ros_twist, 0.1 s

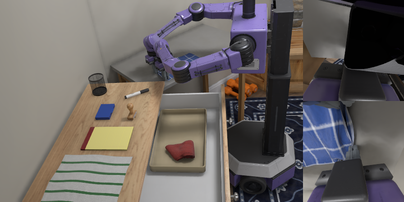R 619 -2 82, 0 -4 -100, 66 75 -3, 3. L 534 74 83, -1 -5 -100, -67 -74 4, 9. Base. Camera 30 1670 1093, 30 -76 -57, -95 -27 -14

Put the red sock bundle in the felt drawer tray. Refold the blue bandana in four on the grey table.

right_twist: {linear: {x: 0.000, y: 0.000, z: 0.000}, angular: {x: 0.00, y: 0.00, z: 0.00}}
right_gripper: {position: 0.005}
left_twist: {linear: {x: 0.006, y: 0.010, z: 0.005}, angular: {x: -0.09, y: -0.06, z: -0.40}}
left_gripper: {position: 0.005}
cmd_vel: {linear: {x: 0.000, y: 0.000}, angular: {z: 0.00}}
